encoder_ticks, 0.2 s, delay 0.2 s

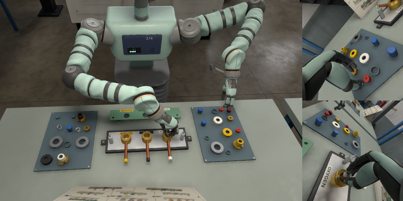R joints 94 31 -69 81 104 -65 19, 546 87 68, 0 0 -100, 38 93 0, 12, tips 13 25 104, 20 51 105, 6 49 105. L joints 74 118 -73 139 81 -51 70, 406 359 72, 0 0 -100, -100 1 0, 32, tips 13 -17 104, 20 -62 105, 5 -62 105. Torso joints 198. Base. Camera 988 -31 771, -65 7 -75, 7 100 2
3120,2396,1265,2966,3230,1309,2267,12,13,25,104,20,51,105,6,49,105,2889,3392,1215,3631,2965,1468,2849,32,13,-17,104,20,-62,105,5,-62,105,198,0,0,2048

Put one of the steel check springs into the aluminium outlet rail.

3113,2396,1263,2967,3222,1314,2264,0,14,37,101,18,46,104,5,44,103,2889,3392,1215,3631,2965,1468,2849,33,13,-17,104,20,-62,105,5,-62,105,198,0,0,2048
